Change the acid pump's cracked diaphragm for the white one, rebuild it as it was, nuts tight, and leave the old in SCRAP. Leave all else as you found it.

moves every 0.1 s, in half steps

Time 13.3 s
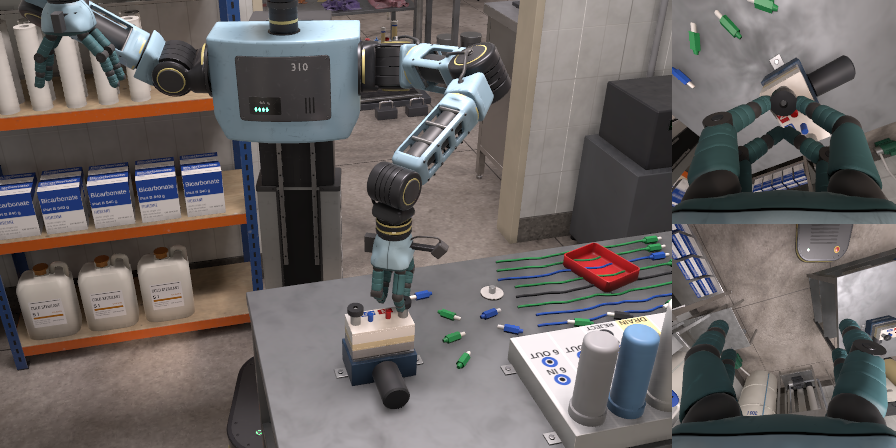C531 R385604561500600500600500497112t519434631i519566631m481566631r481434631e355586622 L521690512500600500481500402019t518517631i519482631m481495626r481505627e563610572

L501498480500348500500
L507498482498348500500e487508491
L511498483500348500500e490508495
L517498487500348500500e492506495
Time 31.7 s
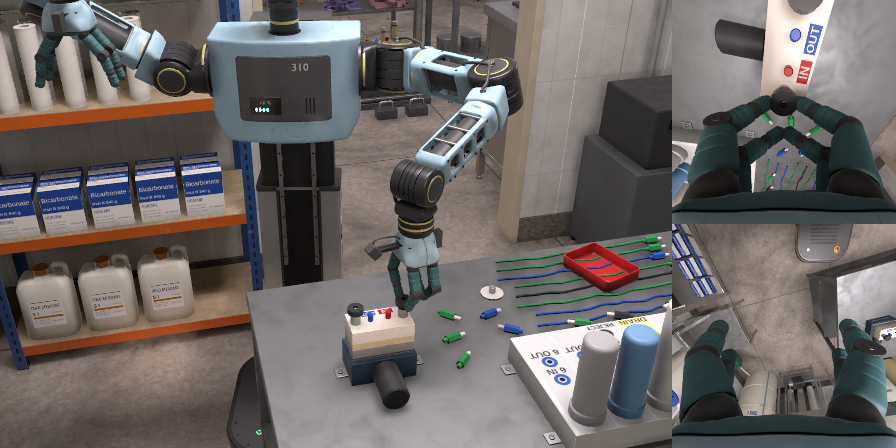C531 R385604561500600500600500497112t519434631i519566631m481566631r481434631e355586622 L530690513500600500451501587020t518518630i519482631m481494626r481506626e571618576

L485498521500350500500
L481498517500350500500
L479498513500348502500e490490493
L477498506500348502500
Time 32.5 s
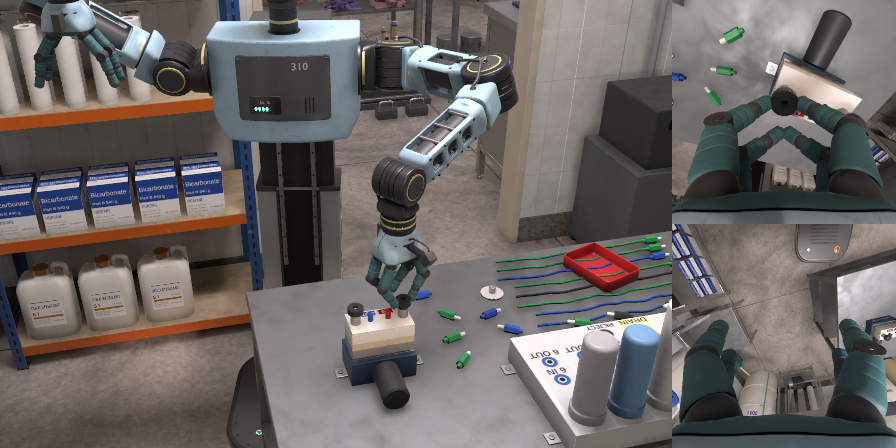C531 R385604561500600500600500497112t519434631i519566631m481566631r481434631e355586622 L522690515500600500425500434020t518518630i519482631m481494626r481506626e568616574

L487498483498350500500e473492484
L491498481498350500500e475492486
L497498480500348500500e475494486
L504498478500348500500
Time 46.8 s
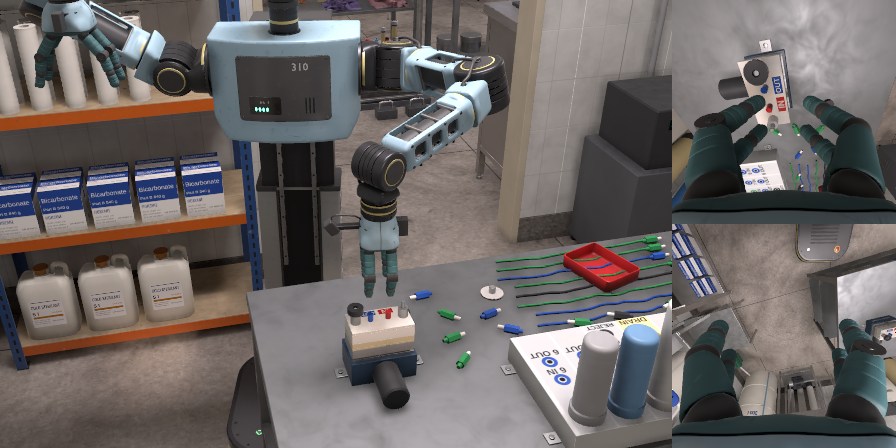C531 R385604561500600500600500497112t519434631i519566631m481566631r481434631e355586622 L513682512500600501503499600038t519527631i519473631m481473631r481527631e564615572

L459536429496582500500
L477546460496546500500
L491542483t500494500i500506500m500505500r500494500
L500528496498506500500t500488500i500512500m500512500r500488500
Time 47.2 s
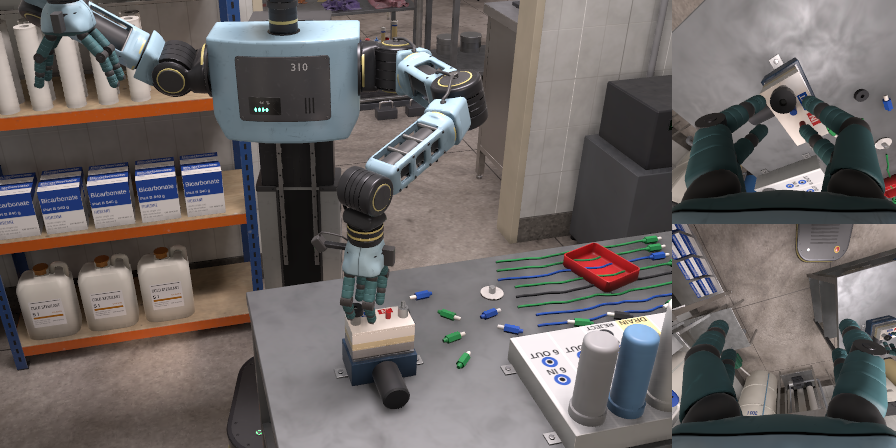C531 R385604561500600500600500497112t519434631i519566631m481566631r481434631e355586622 L509689505500600500530500595033t519525631i519475631m481475631r481525631e553620566

Lt500488500i500512500r500488500
Lt500498499i500504499m500503499r500496499
L502502502t500493497i500514495m500511496r500489496
Lt500485493i500525488m500520490r500480490
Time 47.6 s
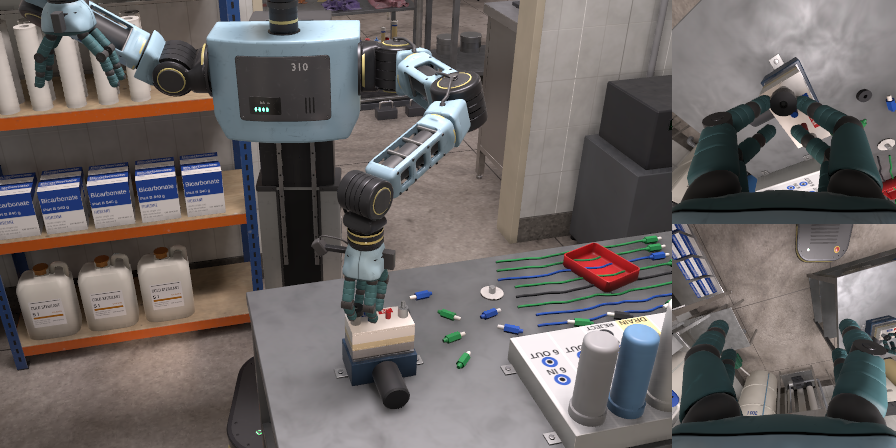C531 R385604561500600500600500497112t519434631i519566631m481566631r481434631e355586622 L509690505500600500531500595022t519519630i519481631m481486629r481513629e553621566

Lt500480491i500531484m500527486r500474486
Lm500519489r500481489
Lt500479491i500532484m500516491r500484491
Lm500516492
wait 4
L504500504
hold
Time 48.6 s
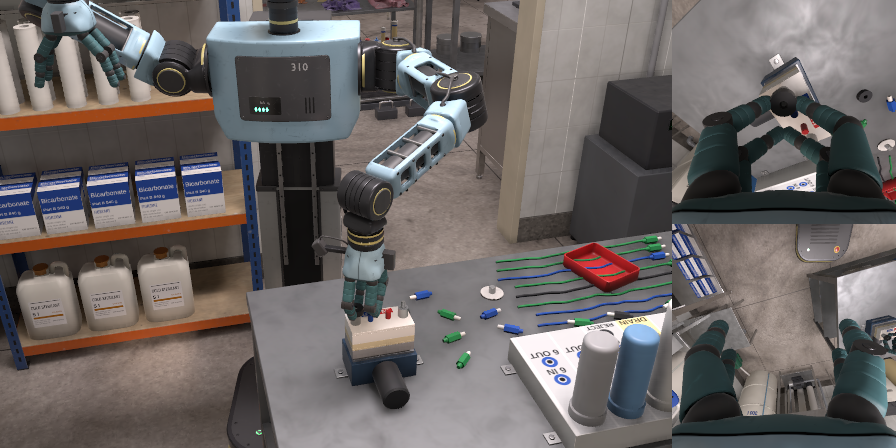C531 R385604561500600500600500497112t519434631i519566631m481566631r481434631e355586622 L509690505500600500530500595020t519517630i519481631m481495626r481505626e553621566

hold
hold
L505500510500452500500e502490502
L505500518500402500500
L502500524500366500500
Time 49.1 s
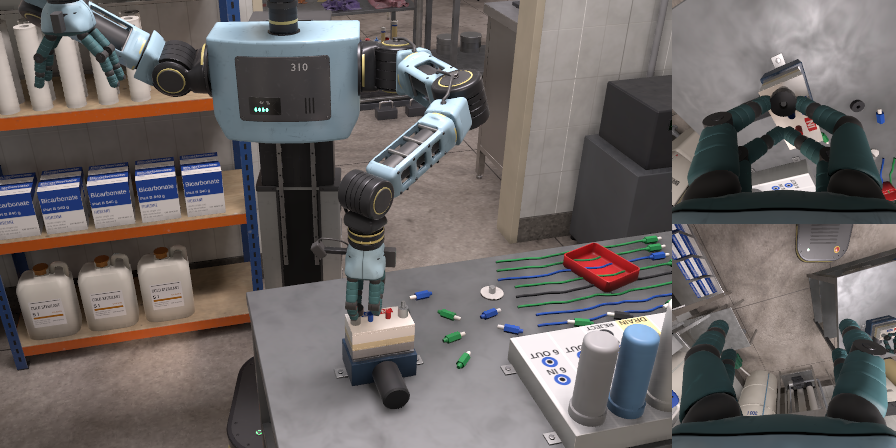C531 R385604561500600500600500497112t519434631i519566631m481566631r481434631e355586622 L509691506500600500508500600019t519517630i519481631m481495626r481505626e554619566

L498500526500354500500
L492500526500350500500
L488500523500348500500
L485500519500348500500e490486497
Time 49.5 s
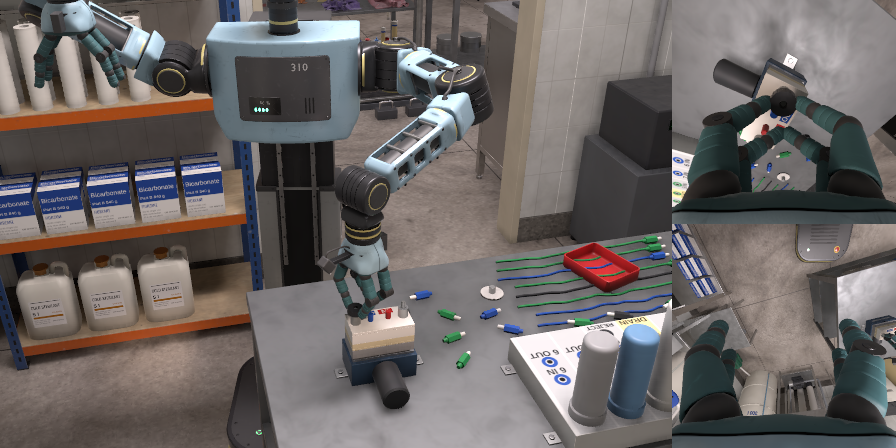C531 R385604561500600500600500497112t519434631i519566631m481566631r481434631e355586622 L508690509500600500429500570019t519517630i519481631m481495626r481505626e556618567

L483500515500348500500
L481500509500348500500
L480500505500348502500
L480500499500348502500
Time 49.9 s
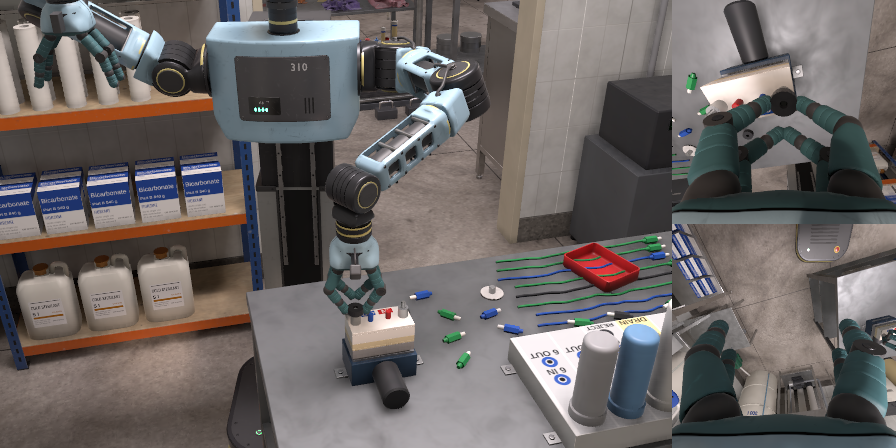C531 R385604561500600500600500497112t519434631i519566631m481566631r481434631e355586622 L504690511500600500401500488019t519517630i519482631m481495626r481505626e553616567

L482500495500348500500
L485500491500348500500
L487500487500348500500e466492492
L491500483500350500500
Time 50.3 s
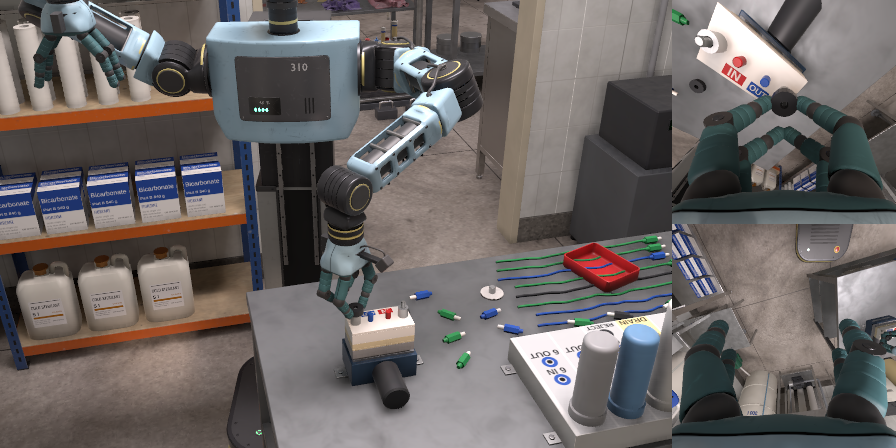C531 R385604561500600500600500497112t519434631i519566631m481566631r481434631e355586622 L501690508500600500447500415019t518518630i519482631m481495626r481505626e549615565

L497500482500350500500
L501500480500348500500
L507500480498348500500
L511500481498348500500
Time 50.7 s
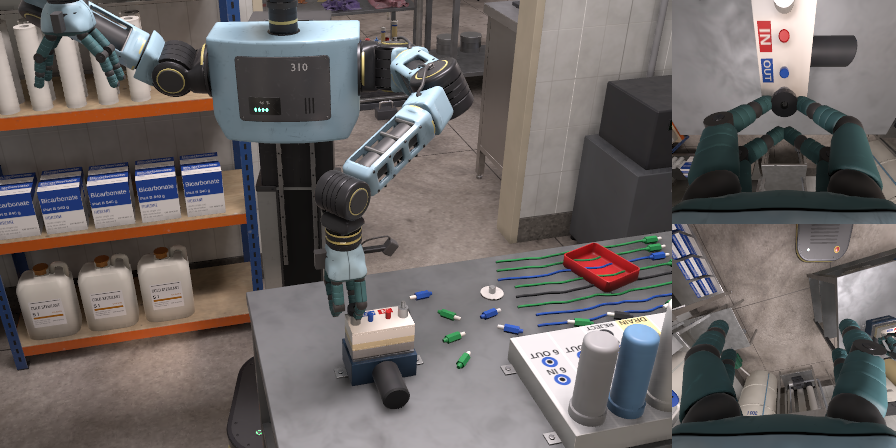C531 R385604561500600500600500497112t519434631i519566631m481566631r481434631e355586622 L500690505500600500532500405019t518518630i519482631m481495626r481505626e544614564

L517500485498348500500
L521500487500348500500
L525500492500348500500e494492502
L526500498500348500500e498488502
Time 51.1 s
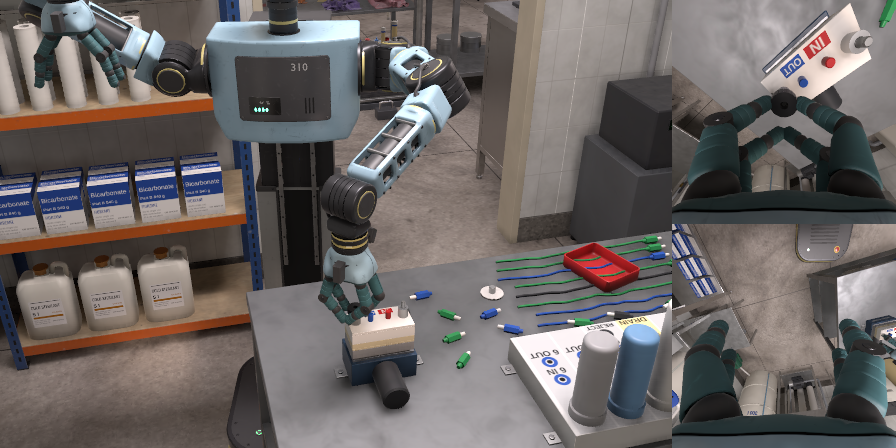C531 R385604561500600500600500497112t519434631i519566631m481566631r481434631e355586622 L503690502500600500594500466019t518518630i519482631m481495626r481505626e543613564

L526500502498354500500t500485495i500525489m500512494r500488494e502482504
L522500506498386500500t500495498i500509497m500504498r500496498
L516500505498422500500t500501500i500499500m500499500r500501500
L510500505500458500500t500503500i500497500m500497500r500503500
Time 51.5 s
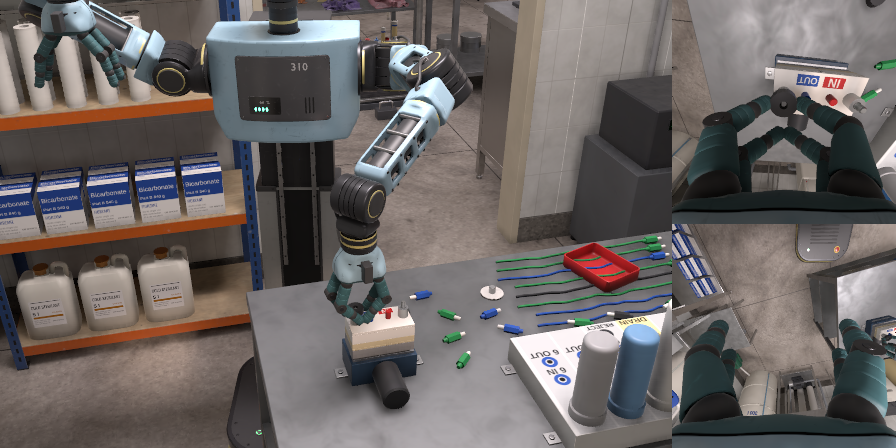C531 R385604561500600500600500497112t519434631i519566631m481566631r481434631e355586622 L506690502500600500593500536022t518518630i519480631m481494627r481506627e544610565

Lt500505500i500496500m500495500r500505500
Lt500507501i500495500m500488503r500512503
Lt500504501i500495500m500486504r500513504
Li500498500m500488504r500512504
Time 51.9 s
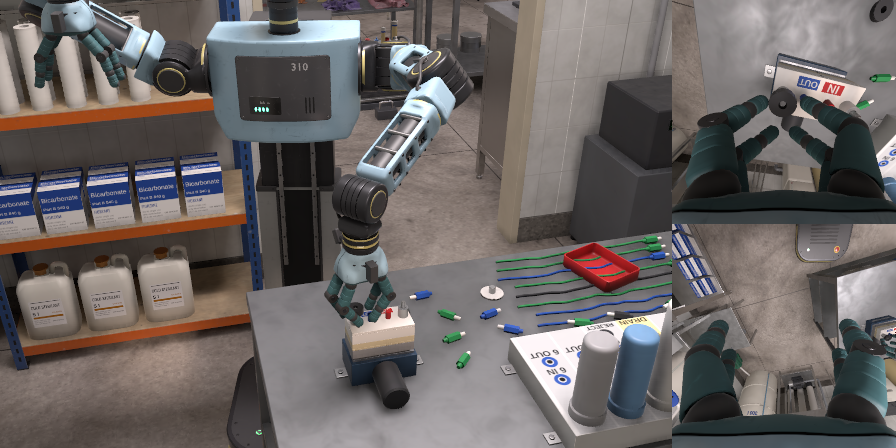C531 R385604561500600500600500497112t519434631i519566631m481566631r481434631e355586622 L507690502500600500590500543033t518525631i519475631m481484629r481516629e544610565

Lm500492502r500508502
L498498502500528500500m500495501r500505501
L490498499500574500500
L482500499500616500500r500502500
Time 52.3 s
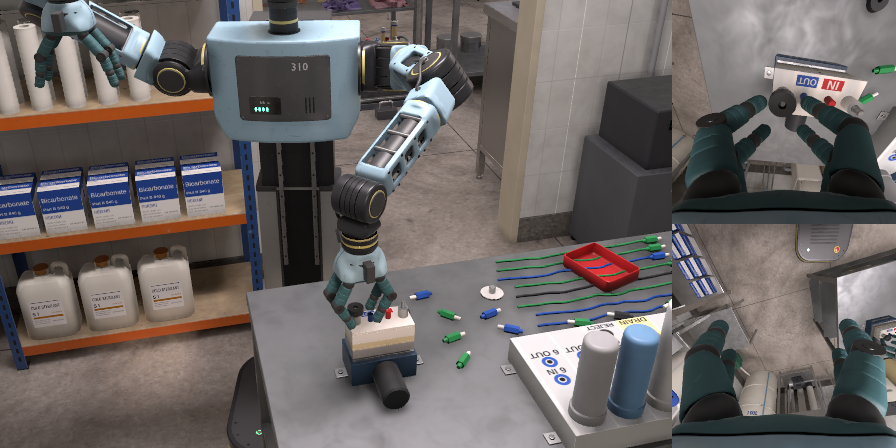C531 R385604561500600500600500497112t519434631i519566631m481566631r481434631e355586622 L506690502500600500596500528034t518525631i519475631m481476631r481523631e544611564

L478500502500638500500
L477500508500646500500m500499500
L479498513500650500500
L483498517500650502500
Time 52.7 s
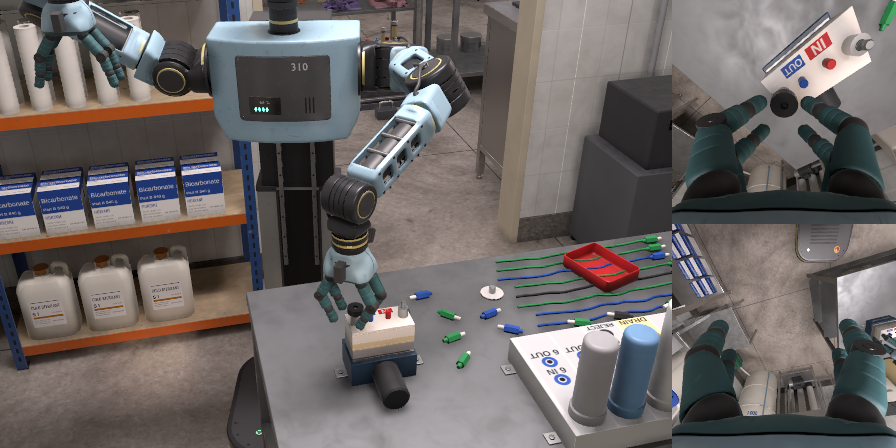C531 R385604561500600500600500497112t519434631i519566631m481566631r481434631e355586622 L502690502501600500585500448034t518525631i519475631m481475631r481525631e543613564

L489500521500650500500
L492500524500650500500
L496500526500650500500
L500500526500650500500e518498505
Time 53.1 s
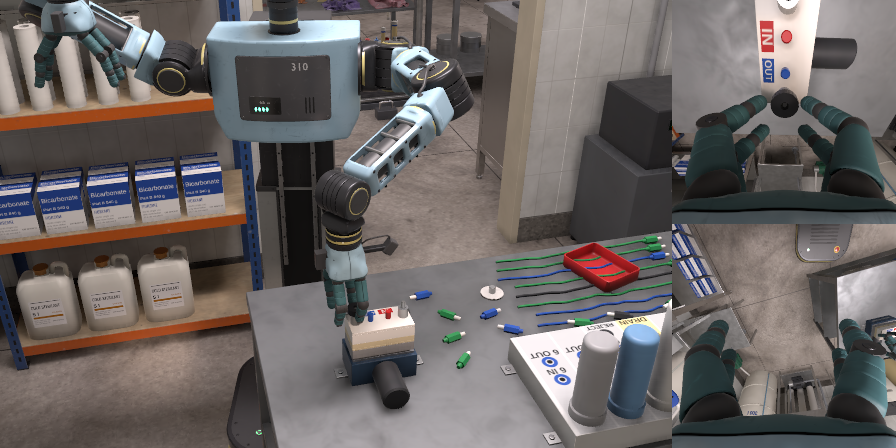C531 R385604561500600500600500497112t519434631i519566631m481566631r481434631e355586622 L500690506500600500514500401034t518525631i519475631m481475631r481525631e546615564

L506498526500650500500
L512498525500650500500
L517498521502648500500
L521498517502648500500
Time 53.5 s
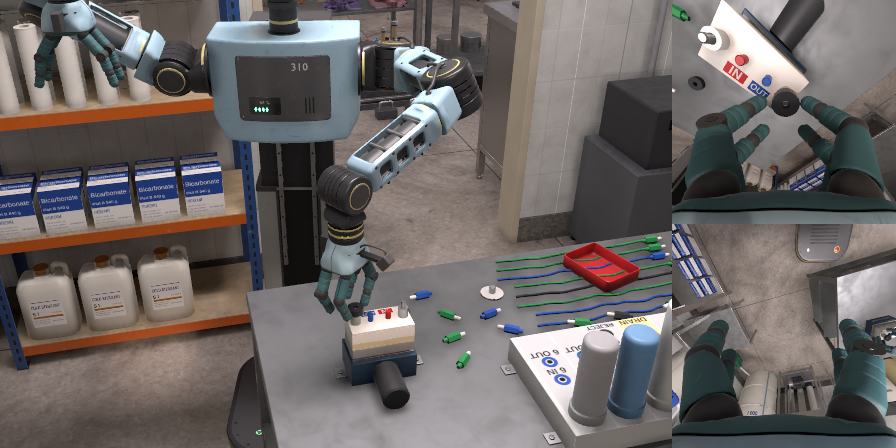C531 R385604561500600500600500497112t519434631i519566631m481566631r481434631e355586622 L501690509500600500432500427034t518525631i519475631m481475631r481525631e550615566

L523500514500650500500
L525500510500650500500
L526500504500650500500
L524498498500650500500e510504503
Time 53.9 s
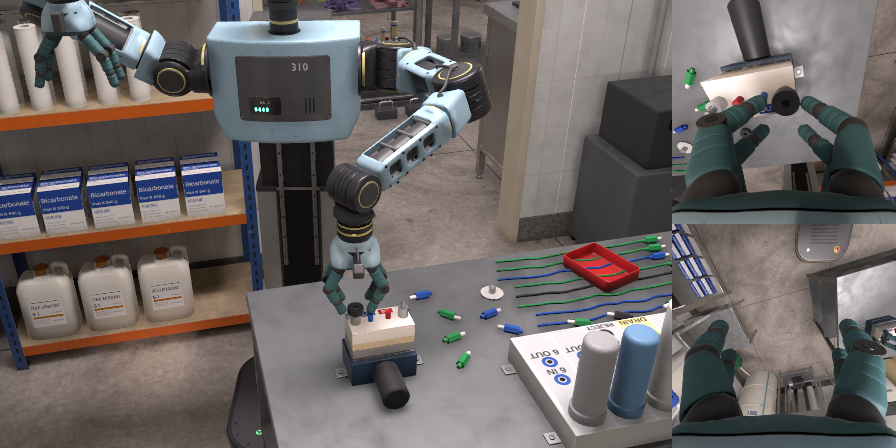C531 R385604561500600500600500497112t519434631i519566631m481566631r481434631e355586622 L505690511500600500400500506034t518525631i519475631m481475631r481525631e555617567

L523498494500650500500
L521498487500650500500
L517500485500650500500
L513500481500650500500
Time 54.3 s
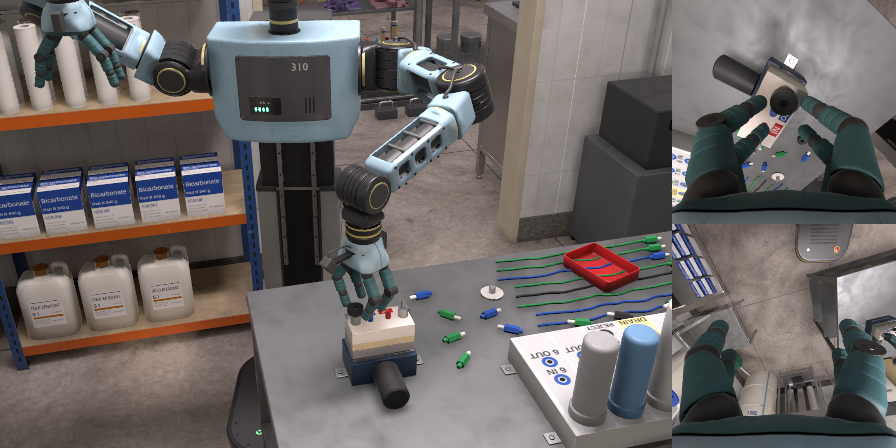C531 R385604561500600500600500497112t519434631i519566631m481566631r481434631e355586622 L509690509500600500441500581034t518525631i519475631m481475631r481525631e556618567

L507500480500650500500
L505500482500630500500t501489500i500511500m500511500r500489500
L501498486500596500500t501496499i500506499m500505499r500495499
L500498494500558500500t500496500i500504500m500503500r500497500
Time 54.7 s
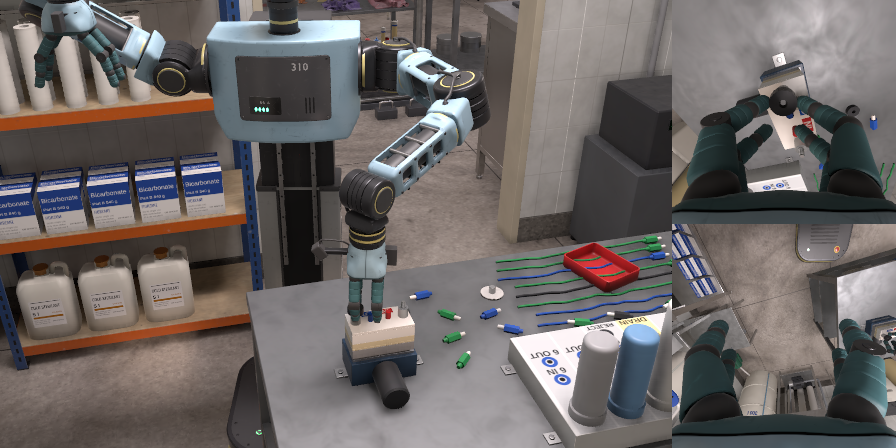C531 R385604561500600500600500497112t519434631i519566631m481566631r481434631e355586622 L510690505500600500515500599024t519519631i519479631m481481631r481519631e554620566

L500498498500528500500i500500499m500505500r500496500
Lt499500500m500504501r500497501
Lr500496501
Lt500497499i500504499m500502499r500498499
